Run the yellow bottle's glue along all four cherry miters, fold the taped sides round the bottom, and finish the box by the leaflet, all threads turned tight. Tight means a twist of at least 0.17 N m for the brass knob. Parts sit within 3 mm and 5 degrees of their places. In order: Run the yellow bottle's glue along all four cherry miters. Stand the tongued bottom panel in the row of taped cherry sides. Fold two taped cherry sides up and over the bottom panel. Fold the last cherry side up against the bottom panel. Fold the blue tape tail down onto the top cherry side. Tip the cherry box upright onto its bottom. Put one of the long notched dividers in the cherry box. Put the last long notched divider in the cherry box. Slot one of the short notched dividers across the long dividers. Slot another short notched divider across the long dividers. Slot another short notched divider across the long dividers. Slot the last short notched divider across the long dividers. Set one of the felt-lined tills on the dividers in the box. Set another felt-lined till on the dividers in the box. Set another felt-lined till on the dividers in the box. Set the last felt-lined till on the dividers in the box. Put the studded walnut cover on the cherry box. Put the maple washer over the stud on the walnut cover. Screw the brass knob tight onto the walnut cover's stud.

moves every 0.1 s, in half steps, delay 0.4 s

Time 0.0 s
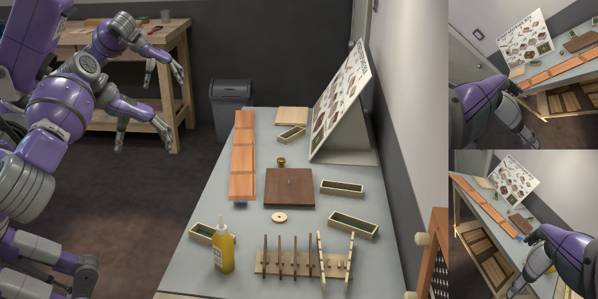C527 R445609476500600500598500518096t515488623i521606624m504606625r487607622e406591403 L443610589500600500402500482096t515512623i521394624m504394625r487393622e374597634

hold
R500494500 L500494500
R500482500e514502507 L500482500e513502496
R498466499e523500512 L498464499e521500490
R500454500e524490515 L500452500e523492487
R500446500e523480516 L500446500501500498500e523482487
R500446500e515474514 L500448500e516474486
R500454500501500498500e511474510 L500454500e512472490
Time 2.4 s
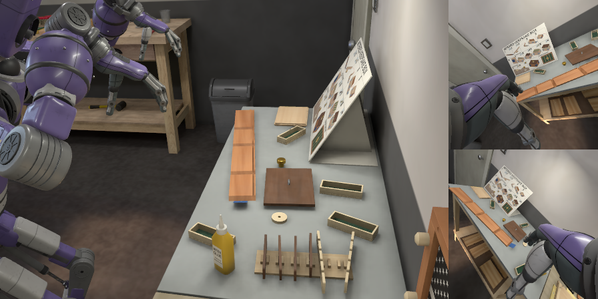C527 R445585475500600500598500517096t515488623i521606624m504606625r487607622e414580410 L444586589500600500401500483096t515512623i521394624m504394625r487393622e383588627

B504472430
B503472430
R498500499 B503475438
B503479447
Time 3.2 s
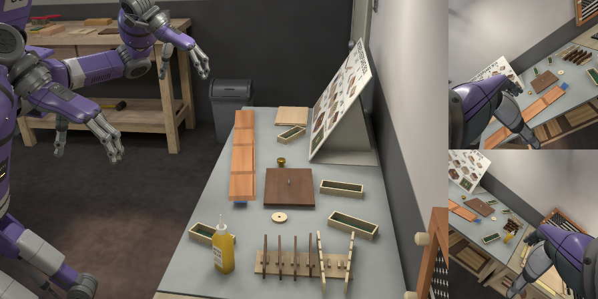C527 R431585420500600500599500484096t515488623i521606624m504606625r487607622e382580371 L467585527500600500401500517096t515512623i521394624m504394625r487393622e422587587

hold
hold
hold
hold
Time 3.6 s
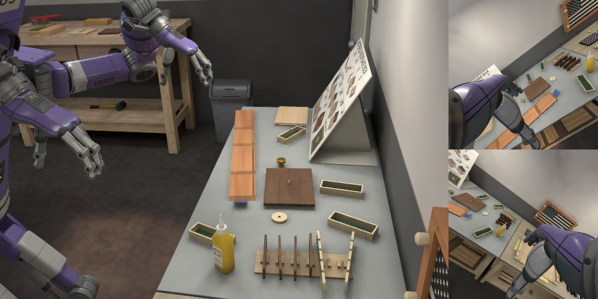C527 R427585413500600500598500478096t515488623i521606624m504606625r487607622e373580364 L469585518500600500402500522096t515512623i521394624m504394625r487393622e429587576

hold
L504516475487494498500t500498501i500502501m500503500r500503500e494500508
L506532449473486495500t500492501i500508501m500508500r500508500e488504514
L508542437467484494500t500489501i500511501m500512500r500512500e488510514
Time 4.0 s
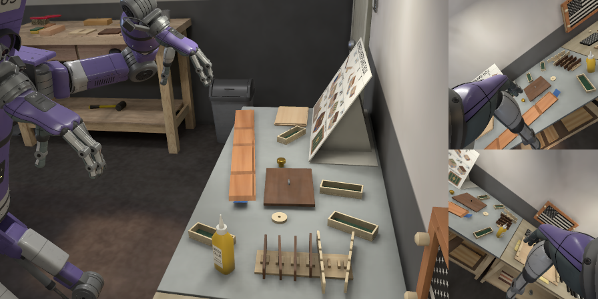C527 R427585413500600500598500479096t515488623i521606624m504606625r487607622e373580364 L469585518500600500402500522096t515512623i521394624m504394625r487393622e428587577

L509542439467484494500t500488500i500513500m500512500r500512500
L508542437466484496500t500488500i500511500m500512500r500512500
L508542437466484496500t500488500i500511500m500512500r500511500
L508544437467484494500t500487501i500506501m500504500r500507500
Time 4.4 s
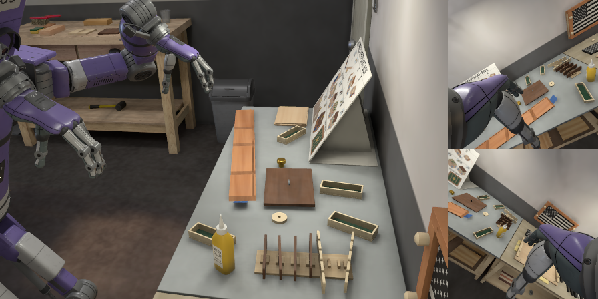C527 R427585413500600500598500479096t515488623i521606624m504606625r487607622e373580364 L470590511503599488401505515093t515507624i521400626m504399625r488398622e427588578

L507542438467484494500t500498500i500501500m500501500r500501500
L508542437467484494500t500496500i500502500m500502500r500502500e505560473
L508542437467484494500t501483498i500511499m500507499
L506544436467484494500t499500500i500501500m500502500
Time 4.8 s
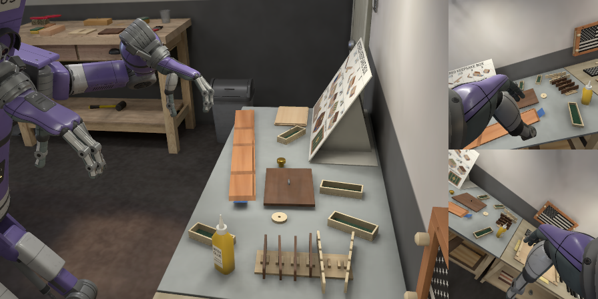C527 R427585413500600500598500479096t515488623i521606624m504606625r487607622e373580364 L473598497509593465401510502063t515492624i521414626m504414625r488413622e427594577

L506544436467482494500t500504500i500499500m500501500
L506544436467482494500
L509544435467484494500t500505500m500499500
L509546435467484494500
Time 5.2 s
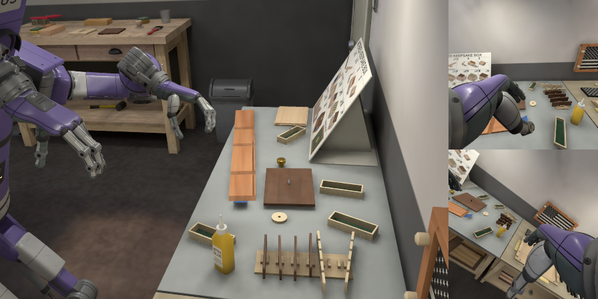C527 R427585413500600500598500479096t515488623i521606624m504606625r487607622e373580364 L475607483518582446402513487047t516481624i521421625m504418625r488416622e428606571

L508544437467482494500e482564448
L507544434467482494500e479562444
L509544435467484494500e475562440
L507546434467484494500e469564434
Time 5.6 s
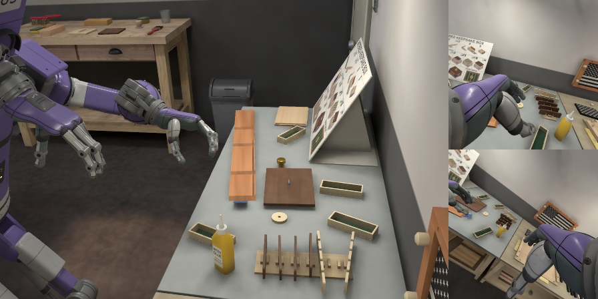C527 R427585413500600500598500479096t515488623i521606624m504606625r487607622e373580364 L477615468529566431405512472057t515489624i521417626m504417625r488416622e427620562

L507544434467482494500e464558430
L511546431469484495500e462550426
L513550430473486495500e464542425
L519546438482490495500e481522436
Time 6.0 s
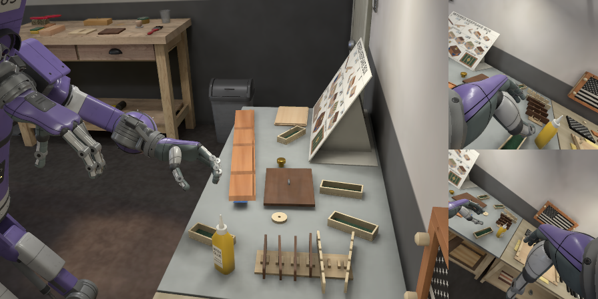C527 R427585413500600500598500479096t515488623i521606624m504606625r487607622e373580364 L479624454540547421409507459058t515490624i521417626m504416625r488416622e423633550

L521538450490494497500e498502452
L516520472
hold
hold
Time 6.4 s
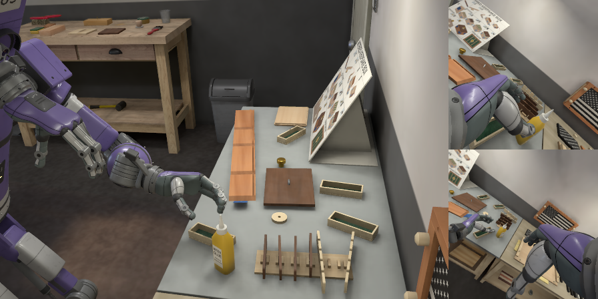C527 R427585413500600500598500479096t515488623i521606624m504606625r487607622e373580364 L482634439550529418414501448058t515490624i521417626m504416625r488416622e416644535

hold
hold
hold
hold
hold
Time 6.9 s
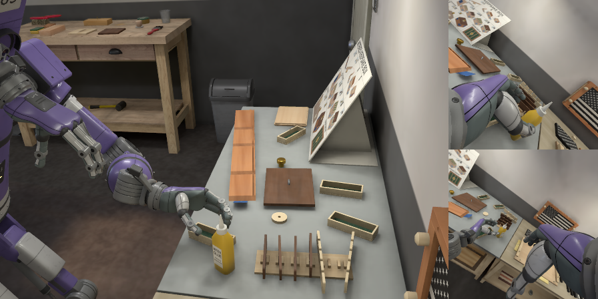C527 R427585413500600500598500479096t515488623i521606624m504606625r487607622e373580364 L485637434551526418415500447058t515490624i521417626m504416625r488416622e416644528

L503504490500486500500
L503510477500474500500
L503514468500470500500
L505516469498472499500e487494426
L508514475498482499500e498488447
L511512483500492500500e509486473
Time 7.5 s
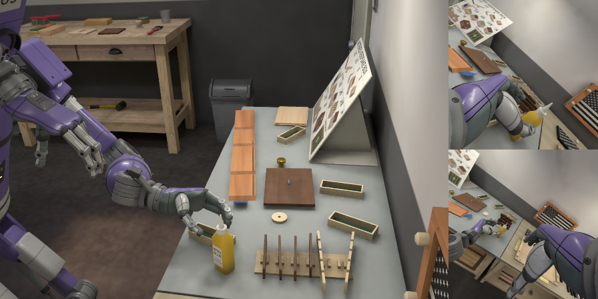C527 R427585413500600500598500479096t515488623i521606624m504606625r487607622e373580364 L486638433559526423420500439058t515490624i521417626m504416625r488416622e414645522

L512512486e514484485
L512514486e513484489
L514514485e513484489
L514514487e512486490
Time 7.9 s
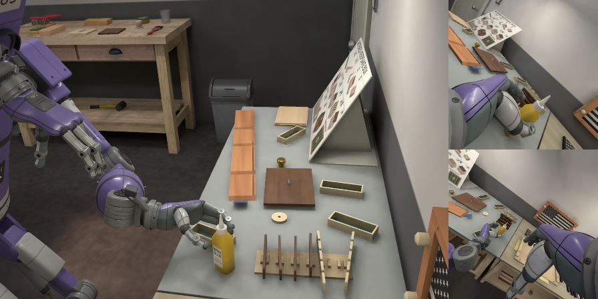C527 R427585413500600500598500479096t515488623i521606624m504606625r487607622e373580364 L488641428569525432429500429058t515490624i521417626m504416625r488416622e413644512

L508506493e508490493
hold
hold
Lt500497500i500502500m500503500r500503500
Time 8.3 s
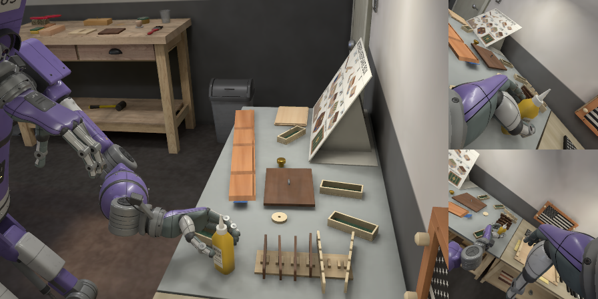C527 R427585413500600500598500479096t515488623i521606624m504606625r487607622e373580364 L490644425569525432430500429058t515490624i521417626m504416625r488416622e415640509

Lt500495500i500505500m500505500r500505500
Lr500505500
Lt500495500i500505500m500505500r500505500
Lt500496500i500505500m500505500r500505500
Lt500496500i500506500m500505500r500505500
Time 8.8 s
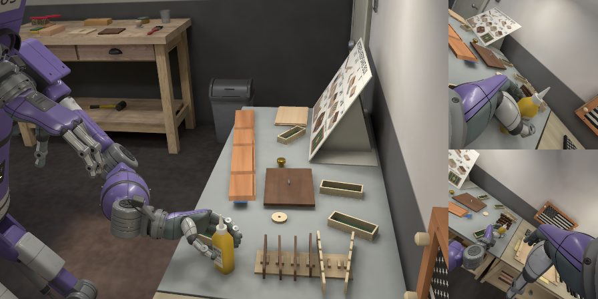C527 R427585413500600500598500479096t515488623i521606624m504606625r487607622e373580364 L491644424569525432430500429057t515489624i521417626m504417625r488417622e416639508

Lt500496500i500506500m500505500r500505500
Lt500496500i500506500m500505500r500505500
Lt500496500i500506500m500505500r500505500
Lt500496500i500506500m500505500r500505500
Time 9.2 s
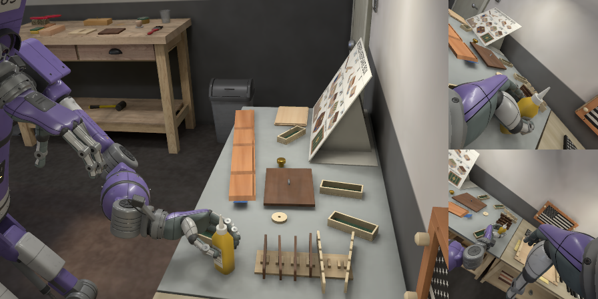C527 R427585413500600500598500479096t515488623i521606624m504606625r487607622e373580364 L491644424569526432430500429045t515483625i521423626m504423625r488423622e416639508

Lt500495500i500506500m500505500r500505500
Lt499500500i500501500m500505500r500505500
Lm500505500r500505500
Lt500494499i500504499m500500499r500501500
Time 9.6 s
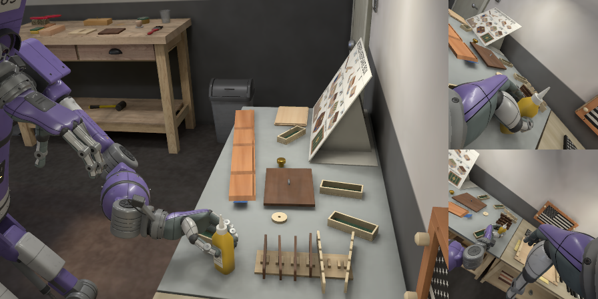C527 R427585413500600500598500479096t515488623i521606624m504606625r487607622e373580364 L491644424569526432430500429033t515479625i521432626m504430625r488430622e416639508

Lt501487497i500507498m500500499r500501500
Lt501482496i500509498m500500499r500501499
Lm500502500
Lt500485497m500503499r500503499
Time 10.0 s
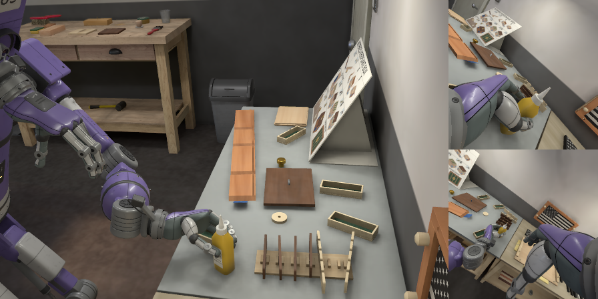C527 R427585413500600500598500479096t515488623i521606624m504606625r487607622e373580364 L491644424569526432430500429032t515480625i521434626m504434625r488434622e416639508

Lt500486497i499510497r500502499
hold
hold
L500466500e521482504
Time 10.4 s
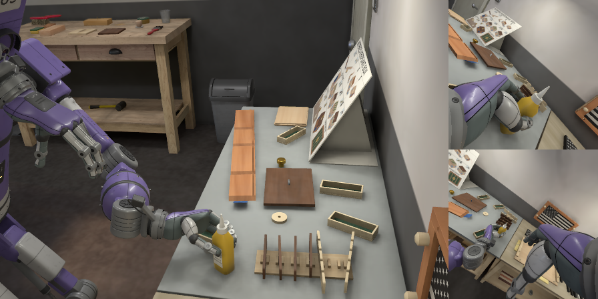C527 R427585413500600500598500479096t515488623i521606624m504606625r487607622e373580364 L491644424569526432430500429029t516477624i521434626m504433625r487434622e416639508

L500434500e533470506
L501414498e531466500
L500424500e528468499
L500448500e521476499
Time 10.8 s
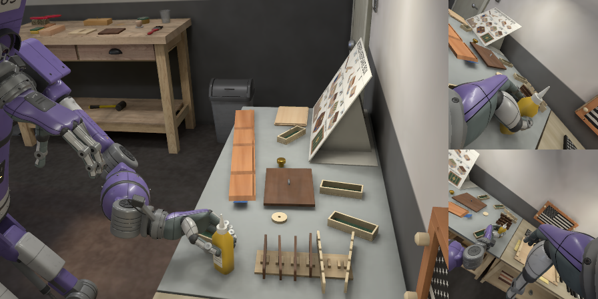C527 R427585413500600500598500479096t515488623i521606624m504606625r487607622e373580364 L491644424569526432430500429028t515477624i521435626m504434625r487434621e416639508

L500482500
hold
hold
hold
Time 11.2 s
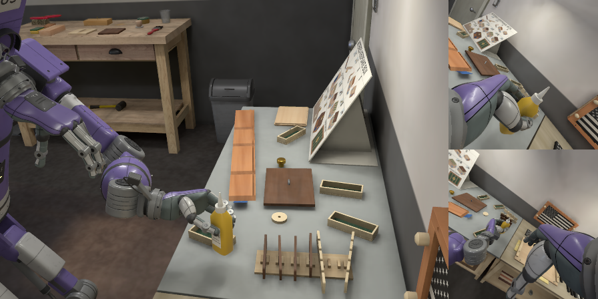C527 R427585413500600500598500479096t515488623i521606624m504606625r487607622e373580364 L491629424569526432430500429028t515477624i521435626m504434625r487434621e423633509

hold
hold
L498500499
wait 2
L500500500
hold
B500501500
B501505500
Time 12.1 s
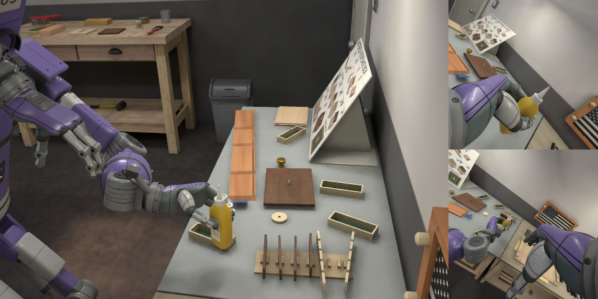C527 R427585413500600500598500479096t515488623i521606624m504606625r487607622e373580364 L491627424569526432430500429028t515477624i521435626m504434625r487434621e424632509

B502509500
B503514500
B504519500
B505524500
B506528501
B506530501
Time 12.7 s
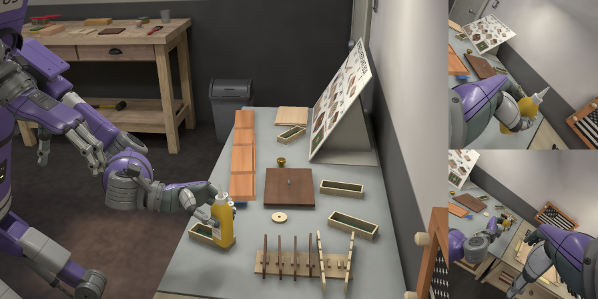C527 R428585415500600500598500479096t515488623i521606624m504606625r487607622e374580366 L492627426569526432430500429028t515477624i521435626m504434625r487434621e424632511

B507533500
B508535500
B508537500
B508538501
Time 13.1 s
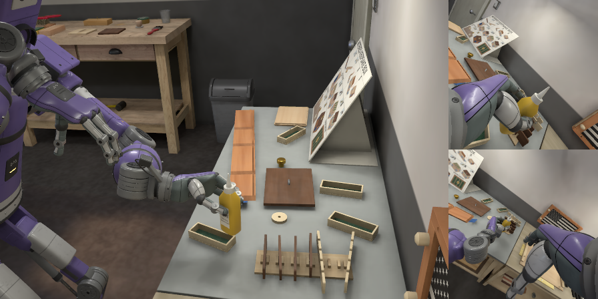C527 R432585425500600500598500479096t515488623i521606624m504606625r487607622e378580375 L497627437569526432430500429028t515477624i521435626m504434625r487434621e428632519

B508538500
B508538500
B508537500
B507535501
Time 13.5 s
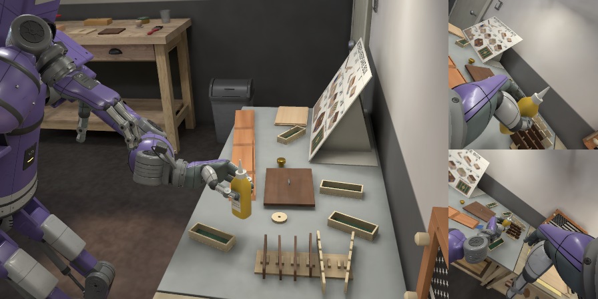C527 R440585441500600500598500479096t515488623i521606624m504606625r487607622e386580392 L504627452569526432430500429028t515477624i521435626m504434625r487434621e436632537

B507533501
B506531500
B506527500
B505523500
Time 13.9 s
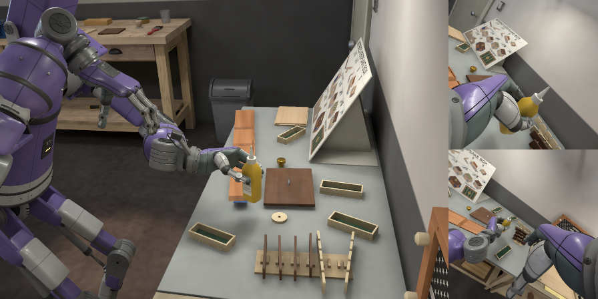C527 R446585454500600500598500479096t515488623i521606624m504606625r487607622e391580403 L510627466569526432430500429028t515477624i521435626m504434625r487434621e441632548

B504518500
B502513500
B502509500
hold
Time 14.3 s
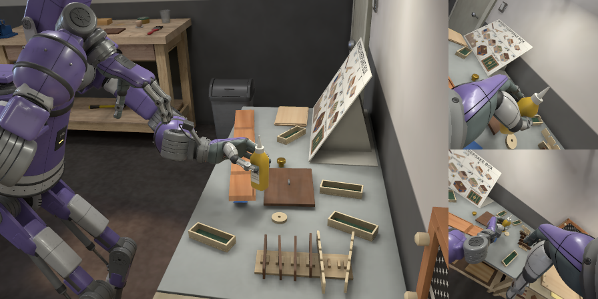C527 R451585466500600500598500479096t515488623i521606624m504606625r487607622e397580415 L515627477569525432430500429028t515477624i521435626m504434625r487434621e447632560

hold
hold
hold
hold
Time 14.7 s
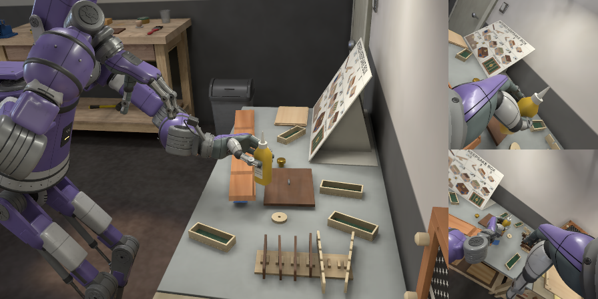C527 R453585471500600500598500479096t515488623i521606624m504606625r487607622e399580421 L517627482569525432430500429028t515477624i521435626m504434625r487434621e449632566

hold
hold
hold
L502498535516502495500
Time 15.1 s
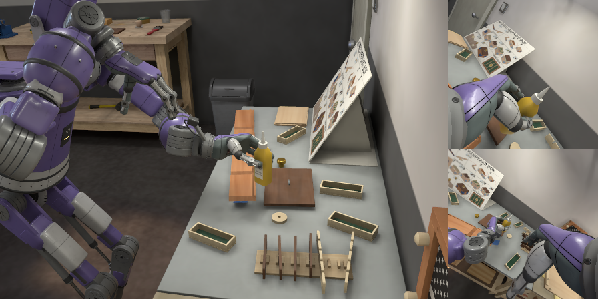C527 R453585470500600500598500479096t515488623i521606624m504606625r487607622e399580421 L517627482569526432430500429028t515477624i521435626m504434625r487434621e449632566

L505498570530504491500
L506500589537504490500e522498588
L506500584538504488500e521490585
L506498584538504488500e518486588
L504500583538504488500e512486587
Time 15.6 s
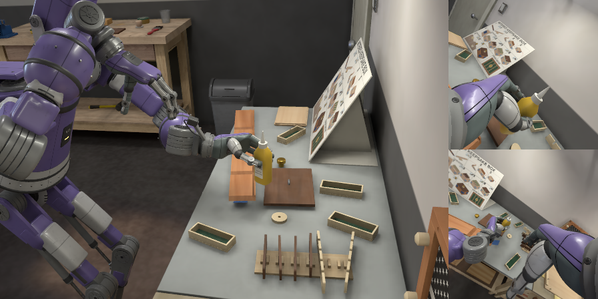C527 R453585470500600500598500479096t515488623i521606624m504606625r487607622e399580421 L517627484569527433430504429028t515477624i521435626m504434625r487434621e450632569

L505498586538504488500e509482588
L505500581538504488500e504478583
L506500584538504488500e501474586
L505500581535504489500e495470583
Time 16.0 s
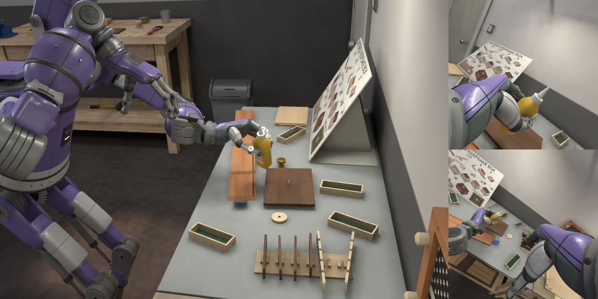C527 R453585470500600500598500479096t515488623i521606624m504606625r487607622e399580421 L518627505570541441429531437028t515477624i521435626m504434625r487434621e454630592

L505500581535504489500e492470581
L505498581538504488500e487466581
L504500583539504489500e482464583
L504498583538504488500e478462578
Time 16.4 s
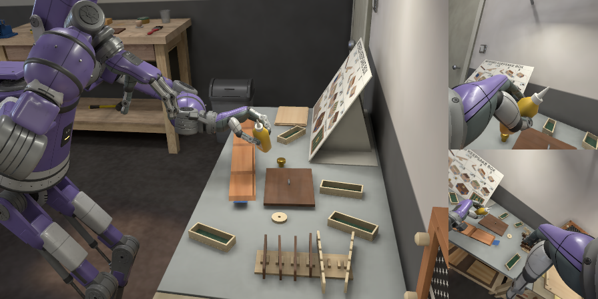C527 R453585470500600500598500479096t515488623i521606624m504606625r487607622e399580421 L519627521572548450431550449028t515477624i521435626m504434625r487434621e455626605

L504502583537504490500e472462576
L505502581535504489500e469462569
L505500581535504489500
L505502581538504488500
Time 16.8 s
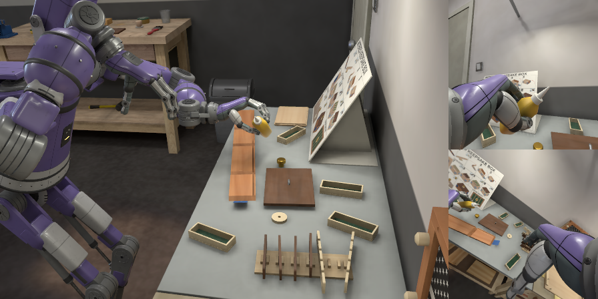C527 R453585470500600500598500479096t515488623i521606624m504606625r487607622e399580421 L520627538575555462434567467028t515477624i521435626m504434625r487434621e452619622

L505502581538504488500
L504502583537504490500
L503502582537504490500
L504502581538504488500
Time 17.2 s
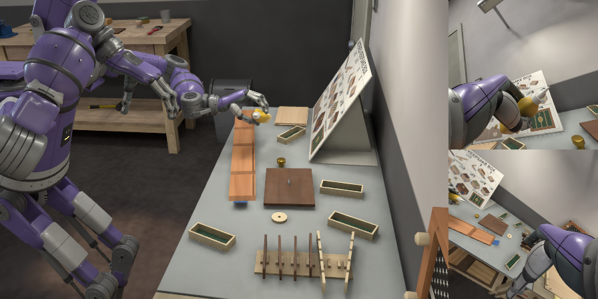C527 R453585470500600500598500479096t515488623i521606624m504606625r487607622e399580421 L521628556578557475439579489028t515477624i521435626m504434625r487434621e445611637

L504502583538504488500
L506502584537504490500
L506504584537504490500
L504504583538504488500
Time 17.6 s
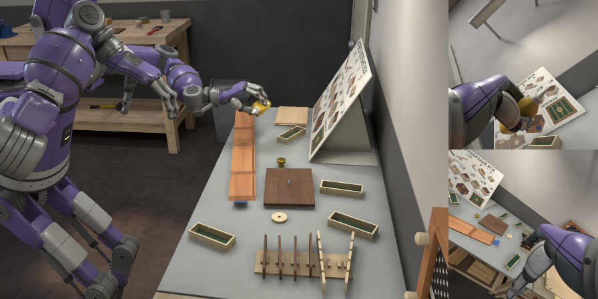C527 R453585470500600500598500479096t515488623i521606624m504606625r487607622e399580421 L521628574582556488446583513028t515477624i521435626m504434625r487434621e435604649

L504504581536504487500
L504504583538504488500
L505502586537504490500
L505502586537504490500
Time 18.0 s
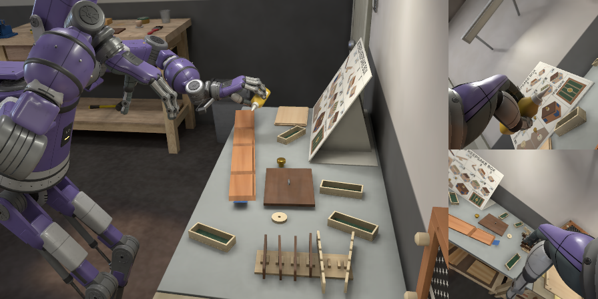C527 R453585470500600500598500479096t515488623i521606624m504606625r487607622e399580421 L523629593586550500453580537028t515477624i521435626m504434625r487434621e425597657

L504504583537504490500
L504504583538504488500
L505504586538504488500
L504504583535504489500
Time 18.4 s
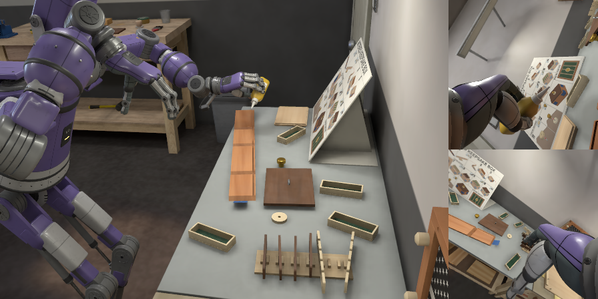C527 R453585470500600500598500479096t515488623i521606624m504606625r487607622e399580421 L523629610590542510461570559028t515477624i521435626m504434625r487434621e418592661

L505506581535504489500
L505512581538504488500
L503528560527504491500
L502540535516502495500
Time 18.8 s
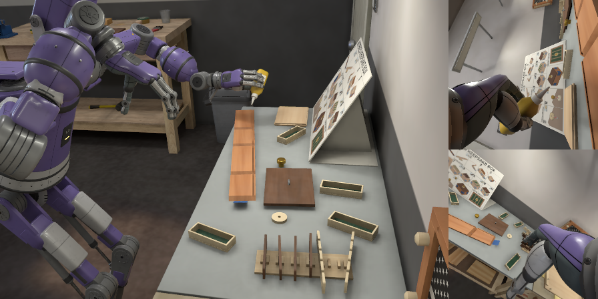C527 R453585470500600500598500479096t515488623i521606624m504606625r487607622e399580421 L524630629594530517468554578028t515477624i521435626m504434625r487434621e413588663

L500530513
L500512504
L500500500
Li500510497m500501500r500501500
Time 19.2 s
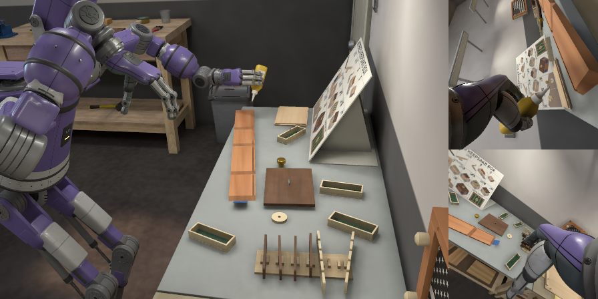C527 R453585470500600500598500479096t515488623i521606624m504606625r487607622e399580421 L525632644596519520474536590028t515477624i521435626m504434625r487434621e412588663

L500502500
L502510501
L502518501
L502524501
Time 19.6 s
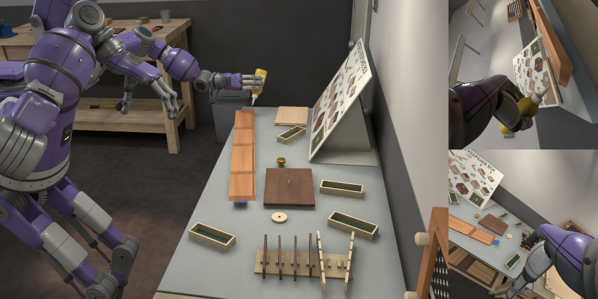C527 R453585470500600500598500479096t515488623i521606624m504606625r487607622e399580421 L525636646596517520475534591028t515477624i521435626m504434625r487434621e414590662

L499522502
L492514503
L484504501
L479500501
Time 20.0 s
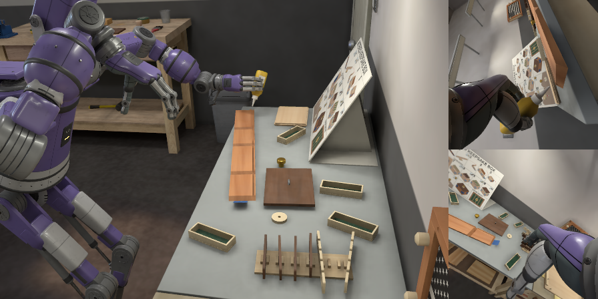C527 R453585470500600500598500479096t515488623i521606624m504606625r487607622e399580421 L525638646596518520475534591028t515477624i521435626m504433625r487434622e415591662

L479500502
L479500502
L479500501500502500500
L479498501
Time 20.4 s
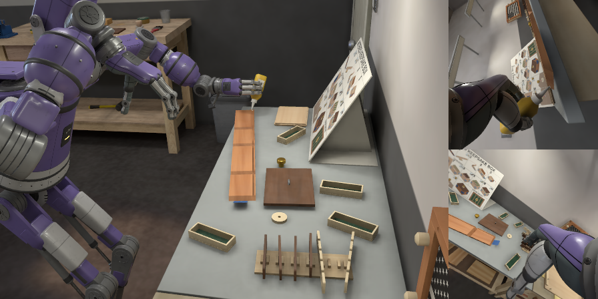C527 R453585470500600500598500479096t515488623i521606624m504606625r487607622e399580421 L524642647596518521475534591028t515477624i521435626m504433625r487434622e415592662

L479498501
L479500501
L479500502
L479500502
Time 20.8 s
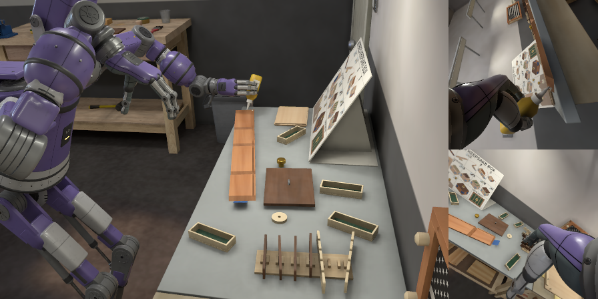C527 R453585470500600500598500479096t515488623i521606624m504606625r487607622e399580421 L519642647596518520475534591028t515477624i521435626m504433625r487434622e413590663

L479500502
L479500501
L481494502
L488472496
